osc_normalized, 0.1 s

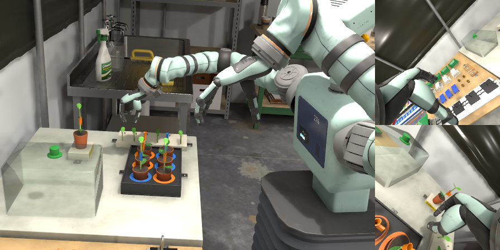R 572 -334 155, 0 0 -100, 98 -18 0, 9, tips 12 25 105, 12 55 106, 6 37 62. L 410 303 433, 0 0 -100, -100 0 0, 81, tips 13 10 103, 18 -89 104, 3 -90 105. Base. Camera 584 955 704, -14 -91 -40, -99 13 7

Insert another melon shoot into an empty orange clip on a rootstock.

[0.025, -0.133, -0.046, 0.006, -0.008, 0.017, 0.79, 0.000, 0.000, 0.000, 0.000, 0.000, 0.000, 0.000, 0.000, 0.000, 0.000, 0.000, 0.000, 0.000, 0.000, 0.000, -1.00, 0.000, 0.000, 0.000, 0.000, 0.000, 0.000, 0.000, 0.000, 0.000, 0.000, 0.000, 0.000]
